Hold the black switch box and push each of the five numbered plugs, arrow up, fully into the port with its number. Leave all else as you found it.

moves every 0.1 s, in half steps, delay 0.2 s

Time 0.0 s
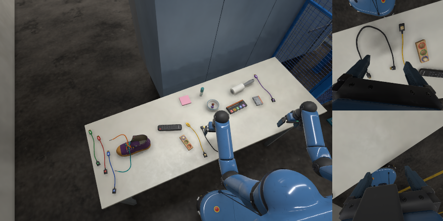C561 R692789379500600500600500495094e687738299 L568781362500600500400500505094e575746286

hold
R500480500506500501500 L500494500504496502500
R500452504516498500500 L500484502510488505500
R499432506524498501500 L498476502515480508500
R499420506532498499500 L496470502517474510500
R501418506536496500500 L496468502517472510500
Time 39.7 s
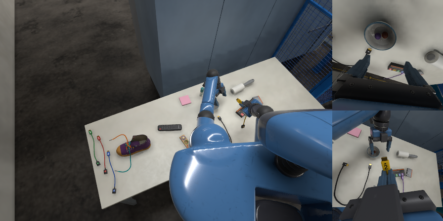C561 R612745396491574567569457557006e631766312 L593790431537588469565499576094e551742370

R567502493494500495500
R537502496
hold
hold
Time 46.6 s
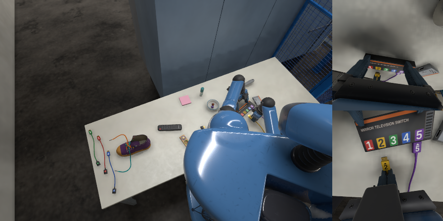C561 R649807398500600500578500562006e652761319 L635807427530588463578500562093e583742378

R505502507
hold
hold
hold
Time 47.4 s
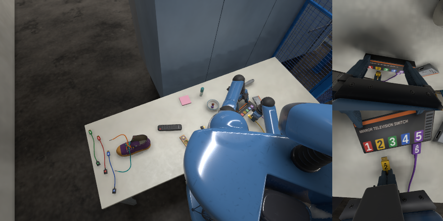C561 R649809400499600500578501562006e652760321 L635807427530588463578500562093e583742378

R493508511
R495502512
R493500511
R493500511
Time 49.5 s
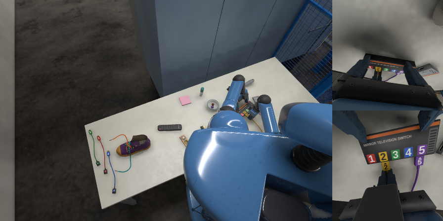C561 R645810404497600498578503563006e651757326 L635807427530588463578500562093e583742378

R502502502500500500500
L501530486
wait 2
R504502500500500500514 L503514492
R504496500 L502496498
R506474501502504500500 L502474498
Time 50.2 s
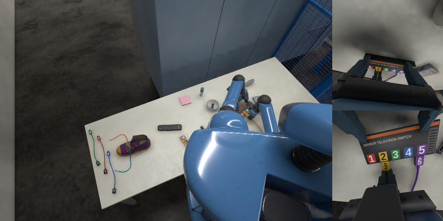C561 R645810404497600498578503563006e651757325 L635807427530588463578500562093e583742378

R508448501506508499540 L502450500502500498500
R510438501508518499540 L502430502511500493500
R512446501506530501533 L502420502517500488500
R517456506506536501500 L502422504522500484500
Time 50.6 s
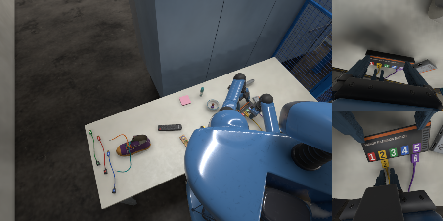C561 R647805404497600501580502560023e651758325 L635801427530588463578499562094e583744377

R523464508506538501500 L501428508524500482500
R531474511504538502500 L501428512524502482500
R535482510504536502500 L498426516524500484500
R535488510502536500500 L494438519517500490500
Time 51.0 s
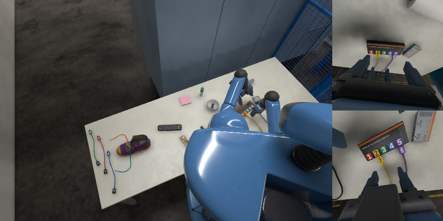C561 R651794405498600507594500535056e653757325 L635782429541589480577478560094e578751370

R533492508500538500500 L490456519509500495500
R533496508500538502500 L495476514
R535498510500536502500
R535500510498536502500 L500500500
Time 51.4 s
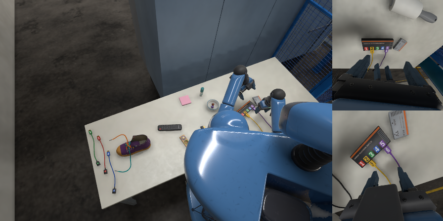C561 R659791408499600508600500506056e656756327 L634770433547587490575466557094e577750372

R535500508496538502500
R536500506496536502500
R535500508498536502500
R535500508498536502500
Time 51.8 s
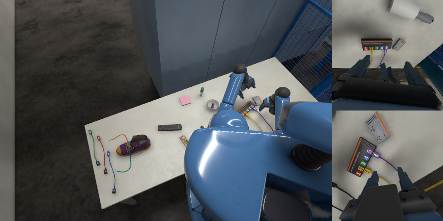C561 R667791410500600506597502478056e659754330 L634770433547587489575466557094e577750372

R535500508496536502500
R539500510496538502500
R541500510496538500500
R543498511498536500500
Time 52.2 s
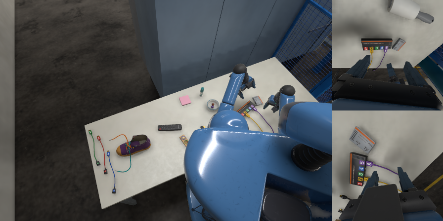C561 R675791411499600504587502451056e663751333 L634770433547587489575466557094e577750372

R543500509498534500500
R545500509496530502500
R541500508496522502500
R525498507498512500500
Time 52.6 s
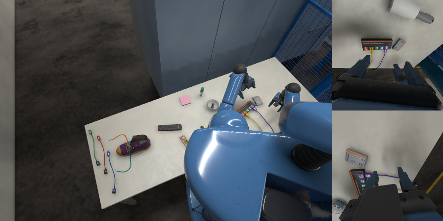C561 R684791414500600502573501431056e667748336 L634770433547587489575466557094e577750372

hold
hold
hold
hold
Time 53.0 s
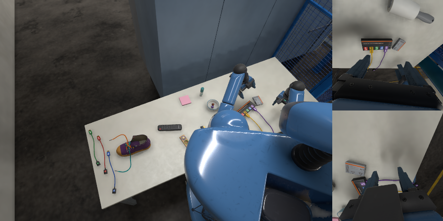C561 R689791415499600499565500424056e670745339 L634770433547587489575467557094e577750372

hold
R498500498
R496498498
R496498498
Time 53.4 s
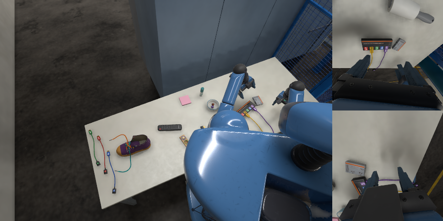C561 R689791415500600499565500424056e669745339 L634770433547587489575467557094e577750372

hold
hold
hold
B499502503
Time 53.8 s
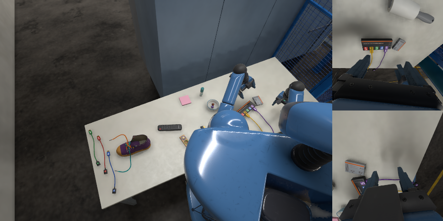C561 R689791414500600499565500424056e669745338 L634770433547587489575466557094e577750372

B497507512
B492515523
B488523535
B484530545
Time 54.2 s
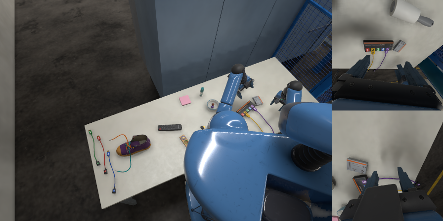C561 R684791417499600499567500426056e667745340 L629770434547588491573467559094e574750372

L488498499 B481535554
B477539561
B475542567
B474543570
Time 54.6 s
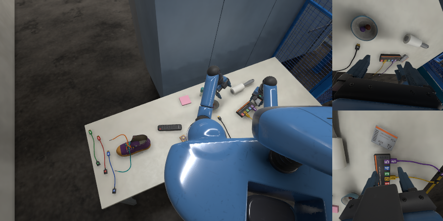C561 R646791426500600499577500436056e644745347 L589770435548587498564467569094e548750366

B474543571
B475543570
B476542567
B478538561
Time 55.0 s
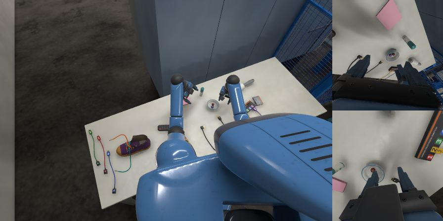C561 R591791429500600499589500454056e607745351 L533770426548587508547467582094e509750350

B481533554
B484528545
B488522533
B493514522
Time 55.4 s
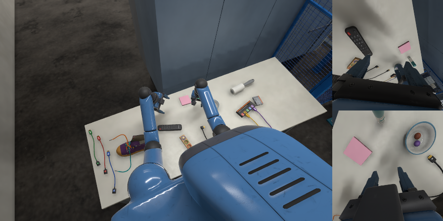C561 R545791423501600499596499471056e573745349 L489770409546587517532466589094e477750329

B497506511
B500505508
B502511515
B504521528
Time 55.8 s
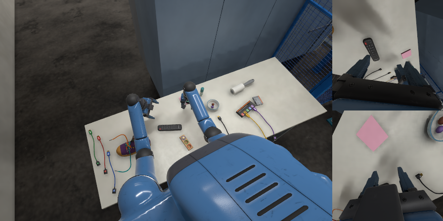C561 R531791419500600500597499477056e561745346 L476770401545587520526466590094e466750319

B504531541
B504539552
B505545561
B505549567
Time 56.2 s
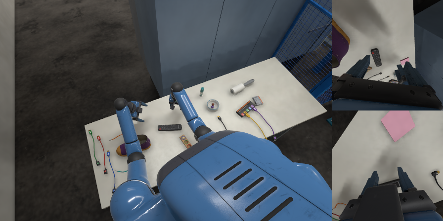C561 R505791417499600499599500487056e545745347 L452770395542588523518467593094e453750313

B505552571
B505553573
B505552573
B504550569
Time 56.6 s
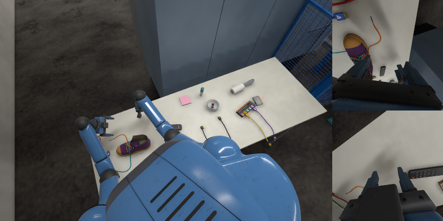C561 R449791403500600499600500508056e504745343 L402770370536588532497467594094e422750291

B505546564
B505540556
B504533546
B503525534
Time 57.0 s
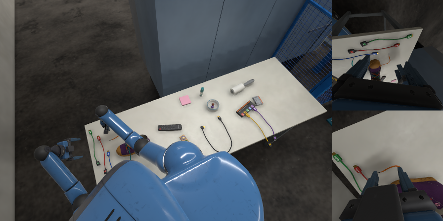C561 R393791374501600500595499530056e457745327 L355770331529587540476466591094e390750255

B502515522
B501506509
hold
hold
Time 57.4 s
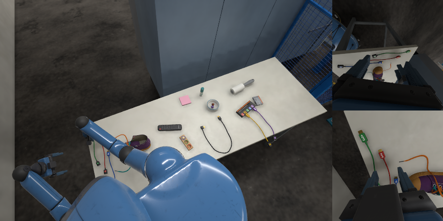C561 R378791363501600500593499537056e445745321 L343770317526587542470466589094e383750244

hold
hold
hold
hold
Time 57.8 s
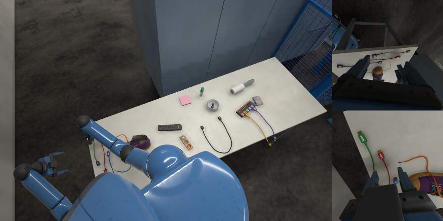C561 R379791364500600499593500537056e445745320 L344770318525588541470467589094e383750244

hold
hold
R500508500500494500500
R496518496500488500500
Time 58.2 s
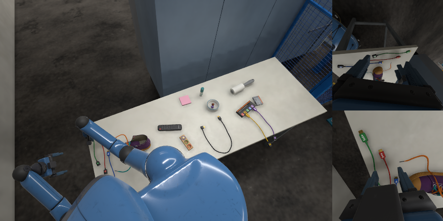C561 R379791363500600499593500537056e445745320 L343770317525587541470466589094e383750244

R495524493500482500500
R495526493500478500500
R495526493500482500500
R497524494500488500500
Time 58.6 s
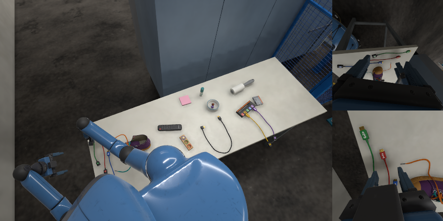C561 R378796362501600499587500549056e444746320 L344770318525587541470466589094e383750244

R498514496
hold
R500500500
hold
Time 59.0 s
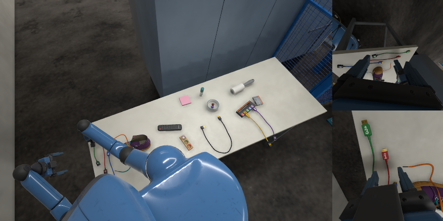C561 R377799362501600499585500553056e444746319 L344770318525587541470467589094e383750244

R500502500500500502460
R500512502502500502460
R500524504502500500460
R498538504500500500465
R495546506
R497540506
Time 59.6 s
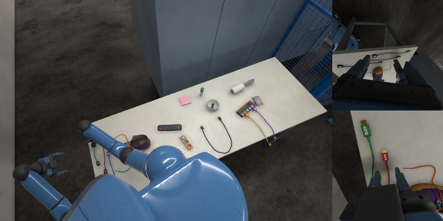C561 R377803362500600500585500553027e444746319 L344770318525587541470466589094e383750244

R498530504
R495516506
R495504510
R495498508
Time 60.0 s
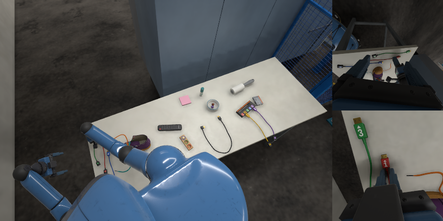C561 R376811363500600500585500553014e443744320 L344770318525587541470467589094e383750244

hold
hold
R502500498500500500486
hold
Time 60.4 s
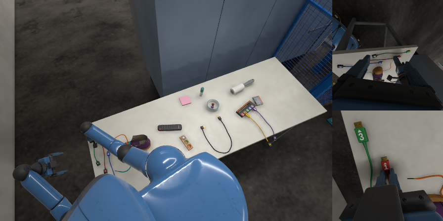C561 R375812365500600500585500553014e442742322 L344770318525587541470466589094e383750244

hold
R500498500
hold
hold
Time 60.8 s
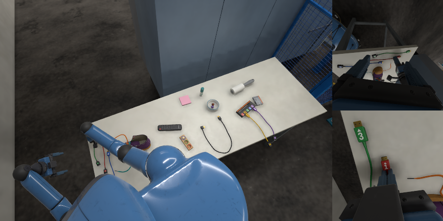C561 R376812364500600500585500553006e442743321 L344770318525587541470467589094e383750244

R500500500
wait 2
R500470500504500504500
R498438500505500509500
R498414502507500511500
R498398502509500513500
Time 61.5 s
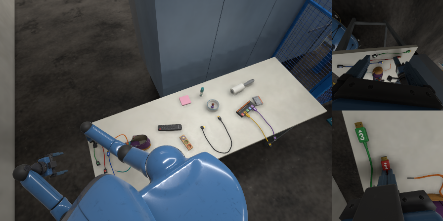C561 R375807365497600502585501553006e445746320 L344770318525587541470467589094e383750244

R498392502510500515500
R496392502510500517500
R496392504512500519500
R496392504514500522500
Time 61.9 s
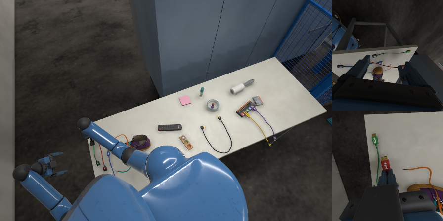C561 R375785365486599509584507553006e448749318 L344770318525587541470467589094e383750244

R494390503514500522500
R494390503516500524500
R496392502516498524500
R496402498516494522500
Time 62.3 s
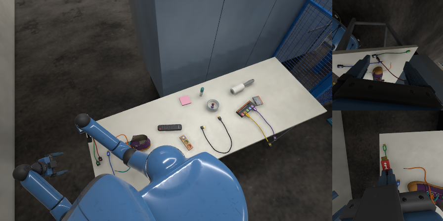C561 R374764366473595518583514554006e448749318 L344770318525587541470467589094e383750244

R499422490518484518500
R504444482519476514500
R508460477519472510500
R509468471521470506500
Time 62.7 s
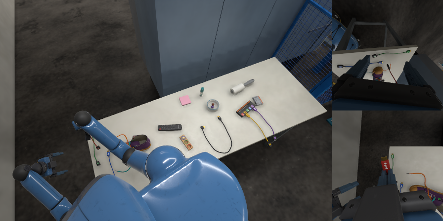C561 R373742364454584527574520564006e448749318 L344770318525587541470467589094e383750244

R511476467522470504500
R512482465520470502500
R512484465520470502500
R514486465522470502500
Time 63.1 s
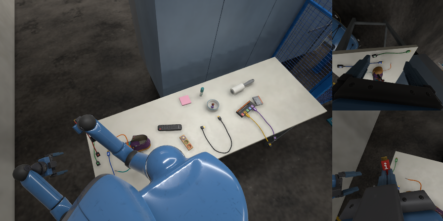C561 R375736359445578529559512580006e450752315 L344770318525587541470467589094e383750244

R514488465522472502500
R514488465522472500500
R513486467524472501500
R511486467526474501500
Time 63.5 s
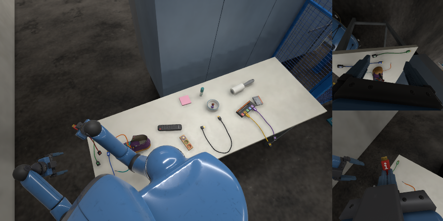C561 R378732350436572528537497593006e455757310 L344770318525587541470467589094e383750244

R512488465526476501500
R514486463526476501500
R516486463526476499500
R516486463526476499500
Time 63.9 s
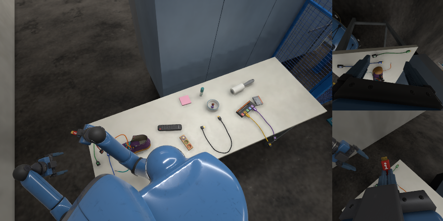C561 R381730343431567528520480596006e457759307 L344770318525587541470467589094e383750244

R516486459526476497500
R519484456526476497500
R518486458523480494500
R516488463519486494500
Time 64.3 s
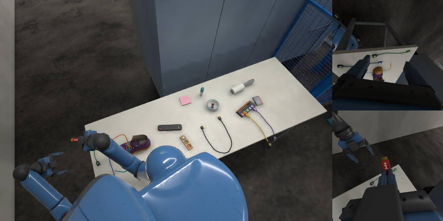C561 R385726334426561528500458591006e461762302 L344770318525587541470467589094e383750244

R508492479510492497500
hold
R500500500
hold
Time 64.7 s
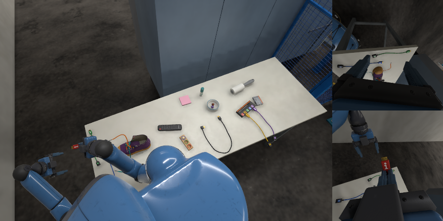C561 R387724327425560528491448585006e461762300 L344770318525587541470466589094e383750244

hold
hold
hold
hold
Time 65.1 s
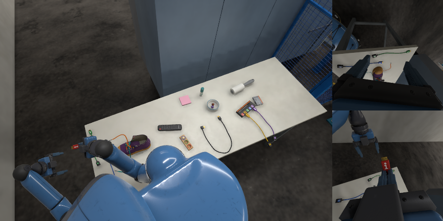C561 R387724327425560528490448585006e461762300 L344770318525587541470467589094e383750244

hold
hold
hold
B499495493
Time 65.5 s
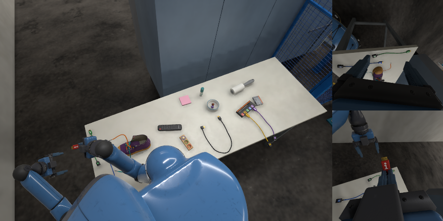C561 R387724327425560528490448585006e461762300 L344770318525587541470466589094e383750244

B498486481
B496477468
B494468457
B492460446
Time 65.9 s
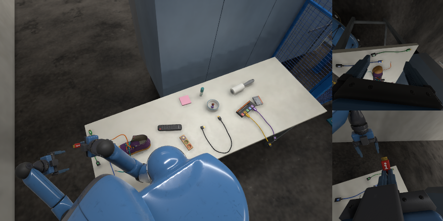C561 R391724330426560530493448585006e465762302 L347770322527587541472466590094e386750248

B490454437
B489451431
B488448428
B488448427
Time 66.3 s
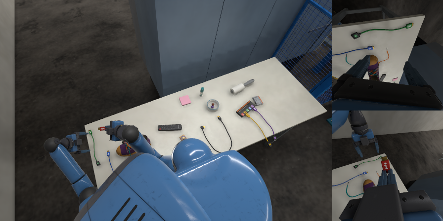C561 R423724354432560542507448585006e490762313 L378770353533587536487467593094e404750273

B488449428
B489451431
B491455438
B493462447
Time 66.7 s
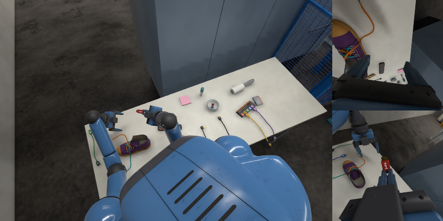C561 R472724376443560556525449582006e528762321 L428770385540587528508467594094e434750301

R494498495500500498500 B494470457
B496478469
B498487482
B500495492
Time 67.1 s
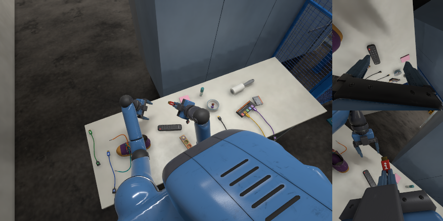C561 R511724385452560564539449577006e556762322 L469770401543588520524467591094e461750318

B503494490
B508485478
B512475465
B514467454
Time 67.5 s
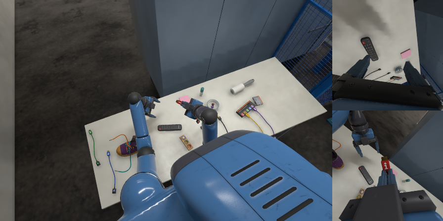C561 R520724386456560567542448575006e563762322 L479770404545587519528466590094e468750322

B517460444
B519454435
B520451430
B520450428
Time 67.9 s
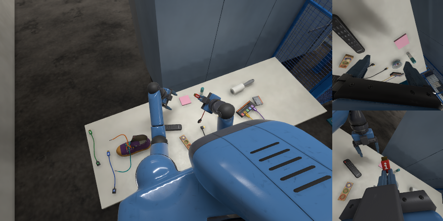C561 R550724397466561572552448568006e584762326 L512770420547587512540466585094e490750339

R500498496 B520450427
B520451429
B519454434
B517459441
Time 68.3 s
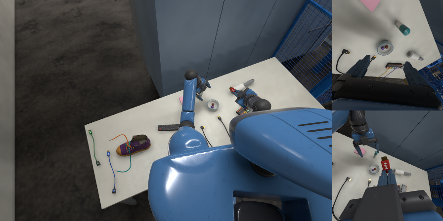C561 R601724403482561578565448555006e619762327 L569770434549587501558467574094e530750361

B515465450
B512473461
B508482473
B504491486
